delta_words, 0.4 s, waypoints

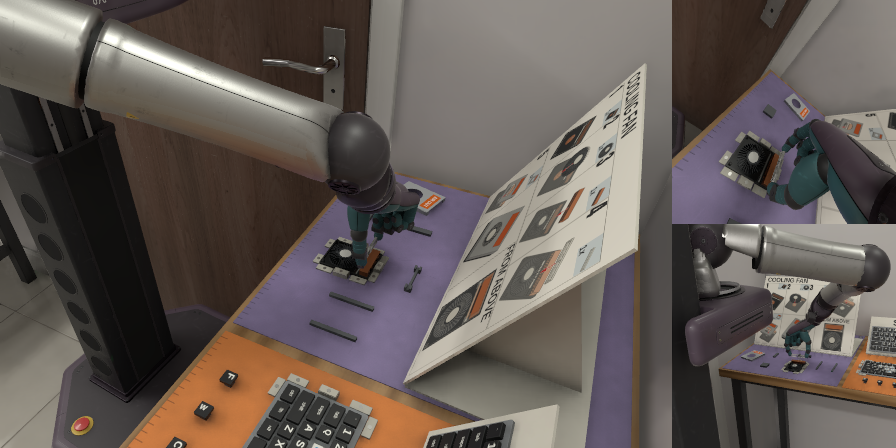R 56 456 546, 1 100 0, 43 0 90, 31, tips 15 15 124, 15 78 126, 7 44 69, -10 41 61, -21 40 55. Base. Camera 498, 1 61 79, 100 -2 0

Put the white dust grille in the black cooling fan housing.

R left 8 down 10 away 4 tipaway 0 close 15t500505500i500495499m500500500r500500500l500500501 B500500500
